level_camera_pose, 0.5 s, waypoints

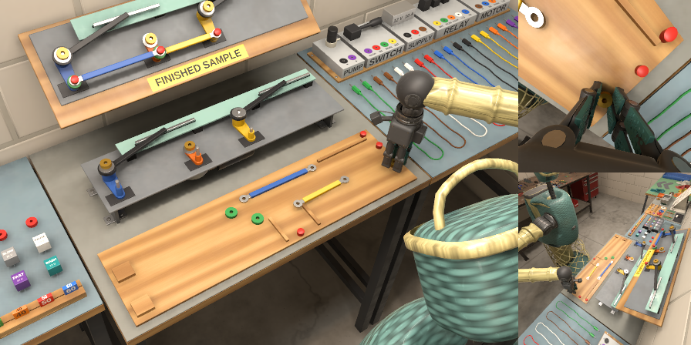R 376 1091 1020, 0 100 0, 53 0 85, 21. Camera 1120, 2 75 66, 100 -3 0
R594773505500600500553500585021

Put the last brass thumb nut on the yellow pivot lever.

R593764505500600501552499585000
